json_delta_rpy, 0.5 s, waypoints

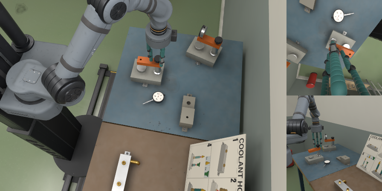R 467 289 150, 0 0 -100, -39 -92 0, 46. Base. Camera 561 -326 1074, -12 41 -90, 98 20 -4

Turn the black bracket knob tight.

{"arm": {"position": {"x": -0.1, "y": 0.5, "z": 0.0}, "rotation": {"roll": -0.2, "pitch": 0.1, "yaw": 66.7}}}
